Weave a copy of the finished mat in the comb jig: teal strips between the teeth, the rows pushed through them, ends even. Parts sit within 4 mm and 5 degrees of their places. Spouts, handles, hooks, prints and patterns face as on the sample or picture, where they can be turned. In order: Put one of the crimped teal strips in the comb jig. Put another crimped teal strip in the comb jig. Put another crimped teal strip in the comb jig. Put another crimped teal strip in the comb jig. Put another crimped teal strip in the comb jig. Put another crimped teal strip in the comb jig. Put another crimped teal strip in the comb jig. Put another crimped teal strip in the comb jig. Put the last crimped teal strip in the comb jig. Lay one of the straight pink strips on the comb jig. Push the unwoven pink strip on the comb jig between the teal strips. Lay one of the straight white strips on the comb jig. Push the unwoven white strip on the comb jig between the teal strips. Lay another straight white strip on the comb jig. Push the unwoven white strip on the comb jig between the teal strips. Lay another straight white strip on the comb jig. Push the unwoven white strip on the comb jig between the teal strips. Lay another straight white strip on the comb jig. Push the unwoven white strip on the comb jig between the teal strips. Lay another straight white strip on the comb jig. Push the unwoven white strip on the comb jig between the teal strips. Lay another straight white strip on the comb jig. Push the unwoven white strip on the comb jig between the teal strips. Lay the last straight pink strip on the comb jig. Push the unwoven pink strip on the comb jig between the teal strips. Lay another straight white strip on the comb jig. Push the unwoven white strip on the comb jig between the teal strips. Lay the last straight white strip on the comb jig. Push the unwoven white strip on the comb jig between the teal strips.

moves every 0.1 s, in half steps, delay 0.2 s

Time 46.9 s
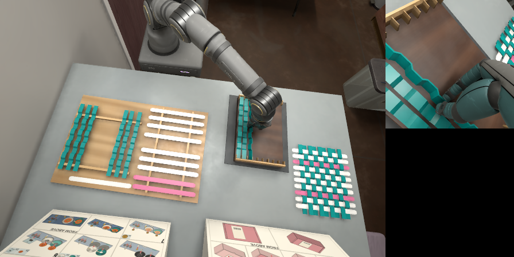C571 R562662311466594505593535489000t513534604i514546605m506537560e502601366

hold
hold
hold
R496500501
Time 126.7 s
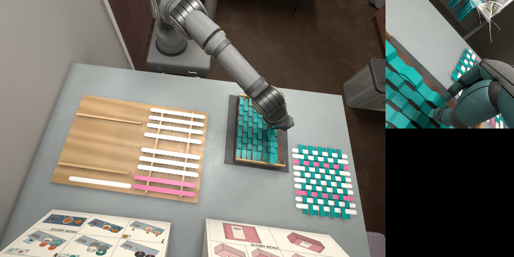C571 R582651306499600501599501485005t512526604i513551605m505537561e501596365

R526524502
hold
hold
hold
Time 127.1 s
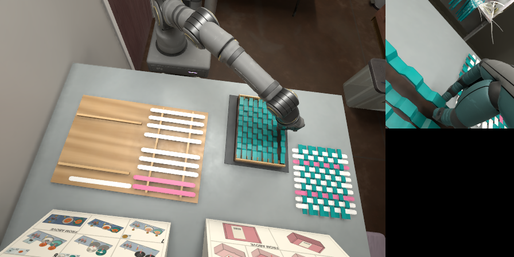C571 R591656307500600500599501485005t512526604i513551605m505537561e510604364

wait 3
R496498499
hold
hold
R496504501
R494510500499500498500
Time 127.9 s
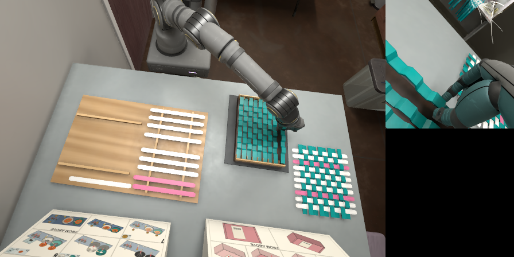C571 R592657307500600500599500485005t512526604i513551605m505537561e510604364

R494516500
R494520499
R498522500
R498522500
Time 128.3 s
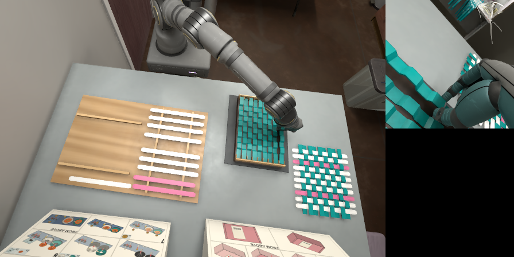C571 R591658307500600500599499485005t512526604i513551605m505537561e509604364

hold
hold
hold
hold
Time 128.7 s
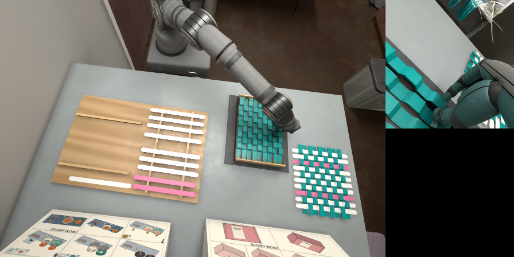C571 R591661307501600500599499485005t513526604i513551605m505537561e509604363

R498500500
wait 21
Rm500500499
Rt499501500i500499500
Rt500499500i500501500m500500501
Rm500500501
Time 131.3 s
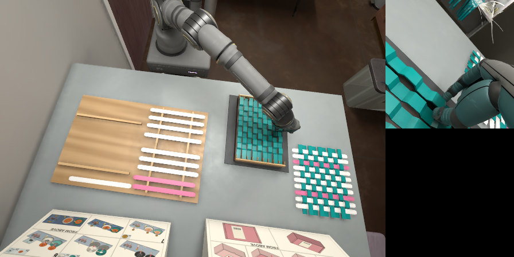C571 R591662307501600500599499485005t513526604i513551605m505537560e509604363

Rt500498500i500502500
Rt500497500i500502500
Rt500496500i500503500
hold
Rt499498500i499500500
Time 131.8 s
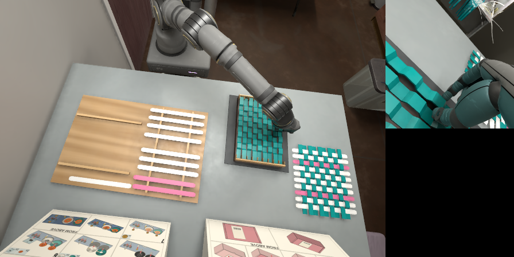C571 R591662307501600500599499485007t513526604i513553606m505537561e509604363

R498492500t499498500i499500500
R498480500t499498500
R489466495500504500500
R476456490500510500500t500501500i500501499
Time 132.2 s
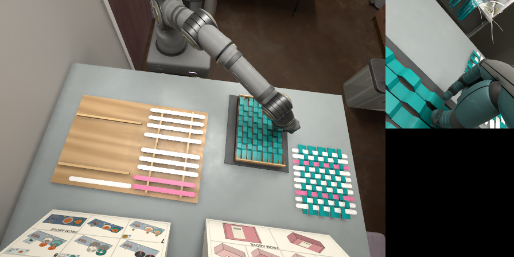C571 R591661307501600500599499485011t513522604i513554606m505537561e509604363

R446456476500522500500m500500501
R413462460500534500500i500501500
R382472443502548500500
R359482431502556500500
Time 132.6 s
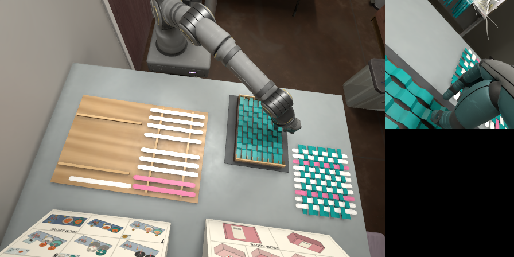C571 R587655305501600499598499479011t513522604i513555605m505537561e507601364

R347490426502562500500
R342496425500564500500
R340498424500566500500
R338498422500566500500
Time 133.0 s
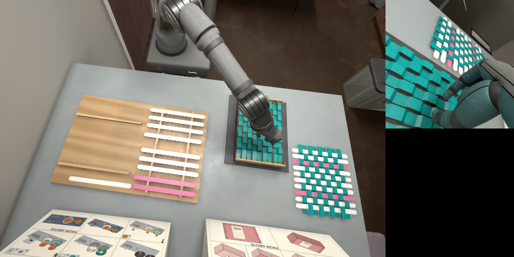C571 R566653295501600500588500452011t513523604i513556605m505537562e498592367

R338498422500566500500
R338500422500566502500
R340498424500566502500
R340498423500566502500
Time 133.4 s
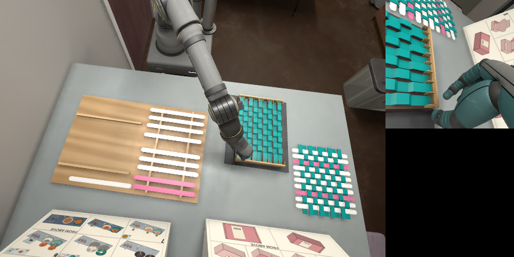C571 R545653284501600500569499427011t513523604i513556605m505537562e491588369

R340498423500564500500
R340500424500564500500
R340502424500564502500
R342506425500566502500
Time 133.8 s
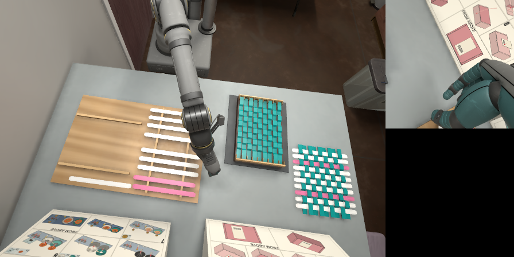C571 R517653270501600500535500406011t513523604i513556605m505537562e488588368

R355514430500560502500
R372524437500554502500
R403530453500540502500
R436534469498526501500
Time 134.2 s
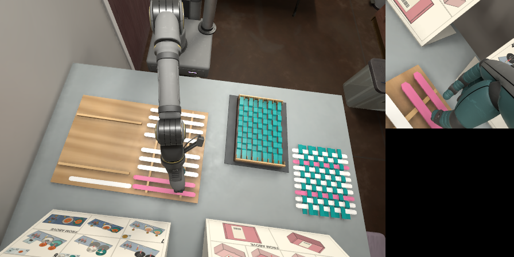C571 R494654258500600501502501400011t513523604i513556605m505537562e486595363

R465528485498514500500
hold
hold
hold
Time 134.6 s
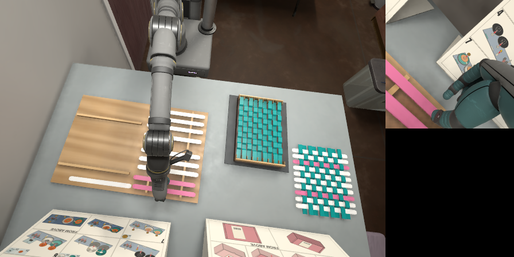C571 R483659253500600500487500401011t513523604i513556605m505537562e485603358

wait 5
R500500500
hold
hold
hold
R498506500
R498516500
R498528500
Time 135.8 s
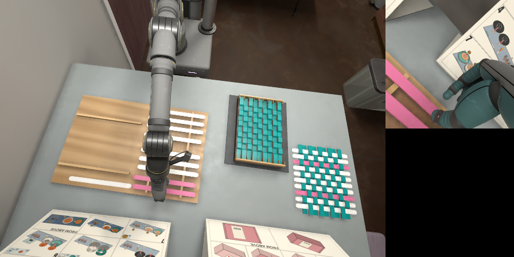C571 R483660253500600500487500401011t513523604i513556605m505537562e485604357

R496534499
R498532500501502502500
R498526500
hold
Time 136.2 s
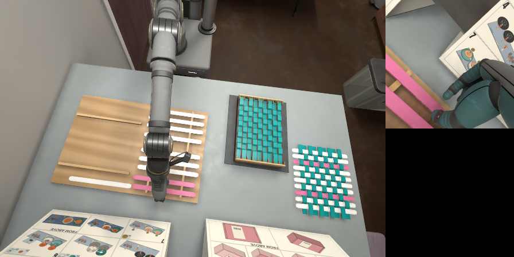C571 R483663253500600500487500401011t513523604i513556605m505537562e485605357

R498508500500500500500
hold
Rt499502500i500497500
Rt499504500i500494500
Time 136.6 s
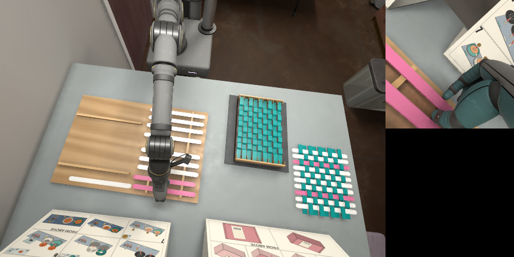C571 R483666253499600500486500401011t513523604i513556605m505537562e485606356

hold
Rt500504500i501494500
Rt501500500i500498499
hold
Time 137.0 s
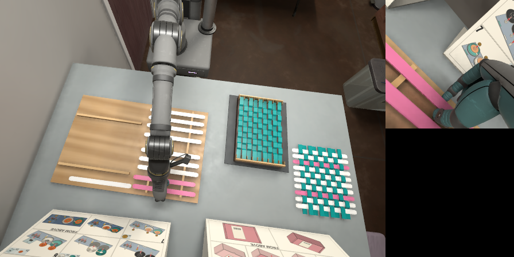C571 R483667253500600500486500401007t512525604i513552606m505537562e485606356

R500498500m500500499
R500492500t500501500
R500484500
R500474502i500499500
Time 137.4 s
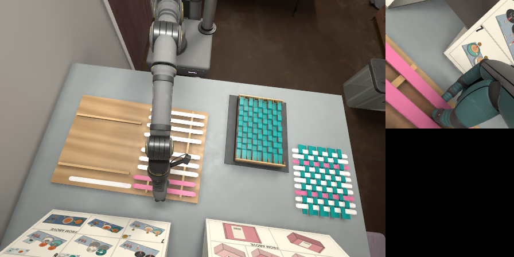C571 R483666253500600500486500401007t513524604i513550605m505537562e485606356

R500466502
R498464501
R498468500
R498478500
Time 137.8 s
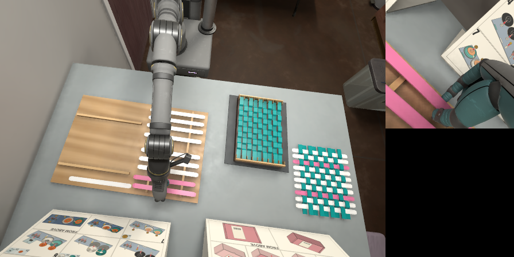C571 R483664253500600500486500401007t513524605i513550605m505537561e485605357

hold
hold
hold
hold
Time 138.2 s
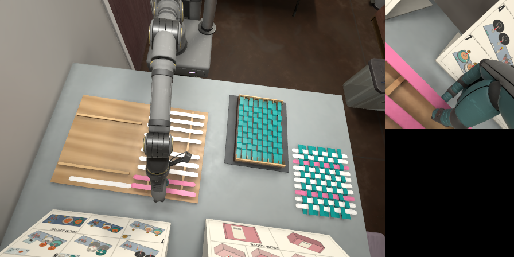C571 R483660253500600500486500401007t513524605i513550605m505537561e485605357

B500496500
B499484500
B498467500
B497453500
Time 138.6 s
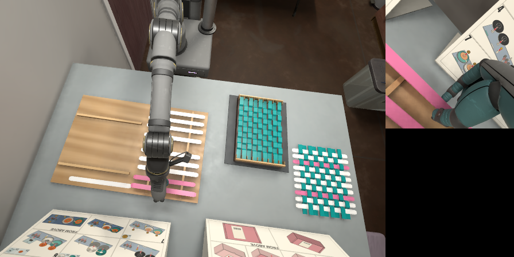C571 R483659253499600500486500401007t513524605i513550605m505537561e484605357

B497445499
B497446499
B497454500
B498468500
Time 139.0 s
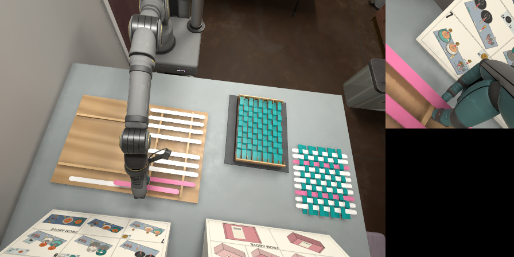C571 R466659255500600500486500401007t513524605i513550605m505537561e468605360

B499485500
hold
hold
hold
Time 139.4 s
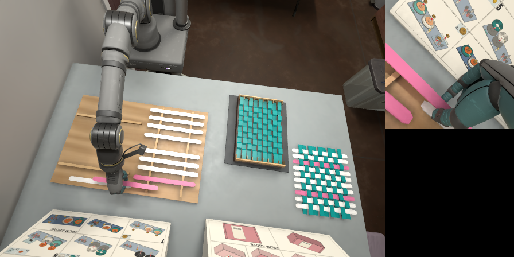C571 R451659258500600500486500401007t513524605i513550605m505537561e454605362

hold
hold
hold
R503488505
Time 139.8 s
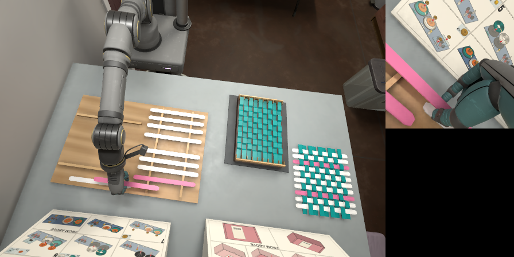C571 R452659258500600500486500401007t513524605i513550605m505537561e454605362

R510478511
R531468531
R555464553502500500500
R580468582
R602476602504500499500
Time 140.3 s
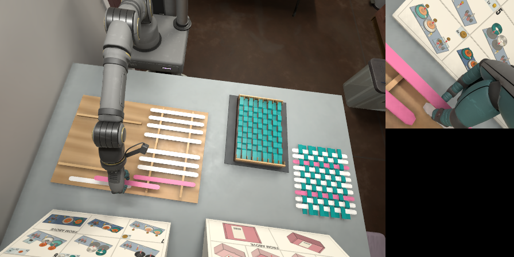C571 R454657259500600500486500401007t513524605i513550605m505537561e455602363

R615486618504500499500
R621492623506500500500
R623496626
R625498624506498500500
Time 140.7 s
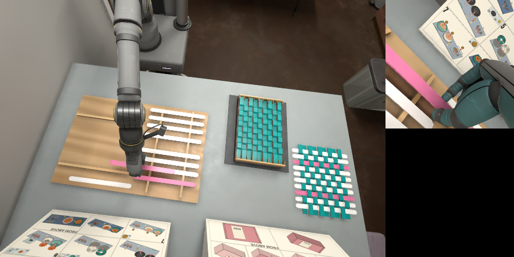C571 R468653273500600501486501401007t513524605i513550605m505537561e462588374

R625500624
R625500624506500500500
R625500624
R623500624506500500500
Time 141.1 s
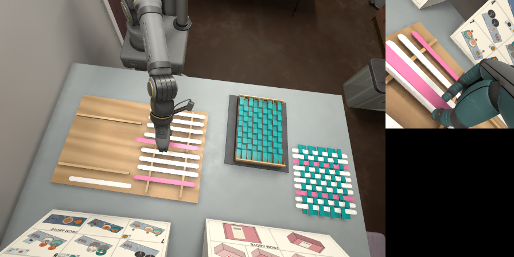C571 R485653290500600503487503401007t513524605i513550605m505537561e469579389

R624506622
R619514619
R607528607504500499500
R589538588
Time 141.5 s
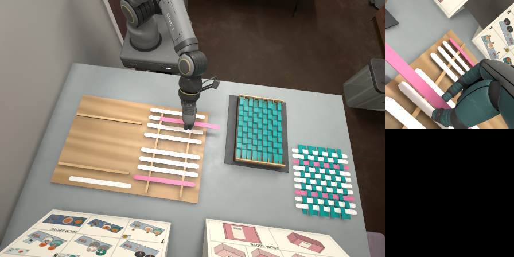C571 R506653312500600506487506401007t513524605i513550605m505537561e473575399

R561544561
R534540535
R515528516502498500500
hold
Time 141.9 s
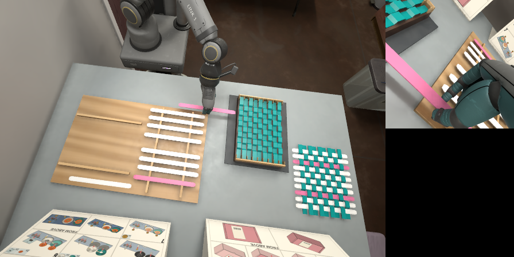C571 R520657326500600507487507401007t513524605i513550605m505537561e477575404

hold
hold
hold
hold
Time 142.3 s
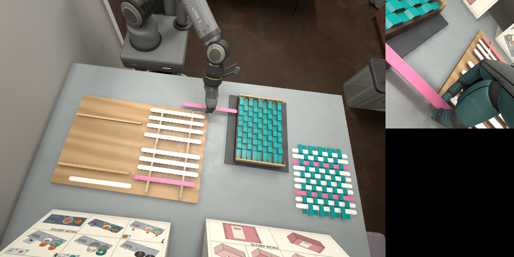C571 R524662329500600508488508401007t513524605i513550605m505537561e479576404

hold
hold
R497500497
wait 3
R498498500
hold
hold
R502504500500502498500
R506508500
R513510499
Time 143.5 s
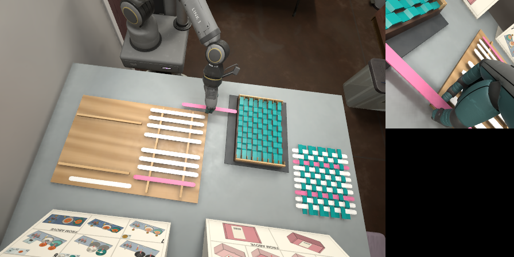C571 R523662329500600508488508401007t513524605i513550605m505537561e479576404

R519506497502500499500
R521502497
R524496496
R524494496
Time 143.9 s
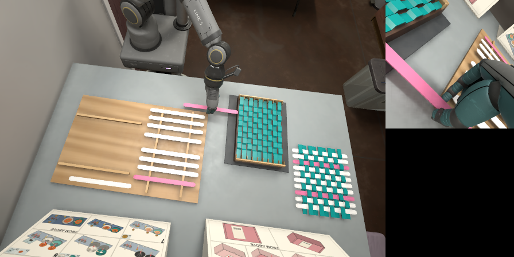C571 R525663329500600509487509401007t513524605i513550605m505537561e480577403

R524496496
R524498496
R524500496
R524502496
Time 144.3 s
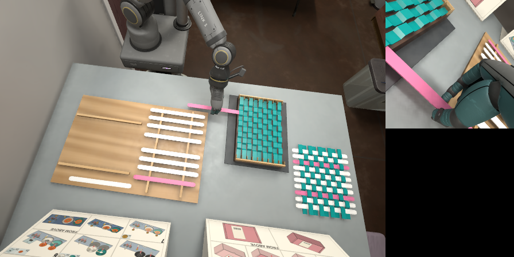C571 R529663328501600510487510401007t513524605i513550605m505537561e482578402

R524502496
R524500496
R526500496
R526498496
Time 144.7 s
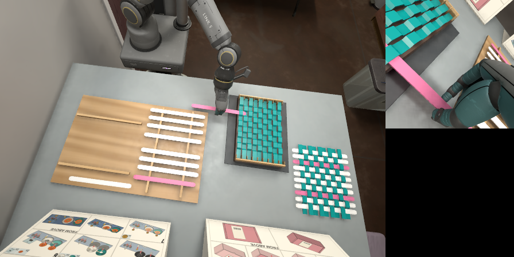C571 R533663328501600510487510401007t513524605i513550605m505537561e485580401

R528498495
R533498494
R541498494
R548500491
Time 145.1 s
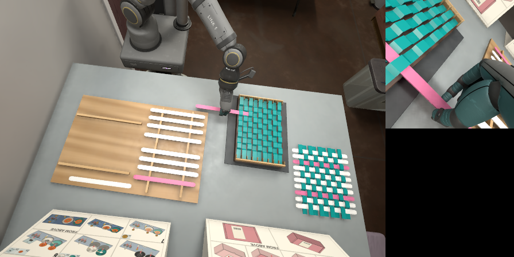C571 R538663327501600510487510401007t513524605i513550605m505537561e487582400

R549500492
R545500493
R536498495
R526498496t500502500i500498500
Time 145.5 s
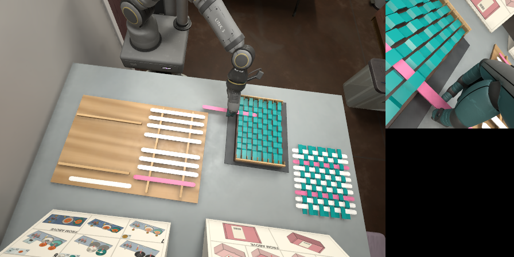C571 R545663326501600510487510401007t513524605i513550605m505537561e491585398

hold
hold
Rt500502499
hold
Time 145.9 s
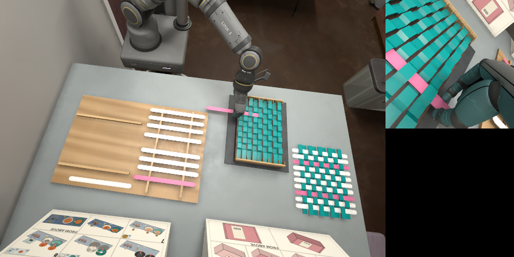C571 R549663326500600510487510401006t513525605i513550606m505537561e494589397

hold
Rt500501500i500499500
Rt500500501i500499500
Rt500499501i500501500
